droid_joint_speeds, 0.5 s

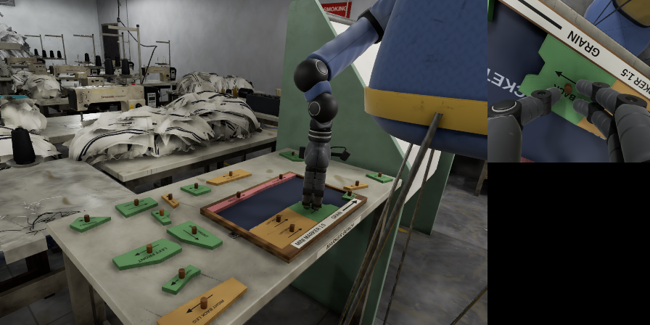R joints 72 50 -117 133 -65 -34 52, 387 -237 45, -2 2 -100, -44 90 3, 18, tips 0 -22 177, 15 19 178, -15 17 177. Torso joints 902. Base. Camera 47 505 427, 59 -73 -33, -76 -64 5

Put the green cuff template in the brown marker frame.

[0.10, -0.31, 0.07, 0.08, -0.21, 0.09, 0.60, 0.87, 0.000, 0.007, 0.000, 0.000, 0.000, 0.000, 0.000, 0.002, 0.000, 0.000, 0.000, 0.000, 0.000]
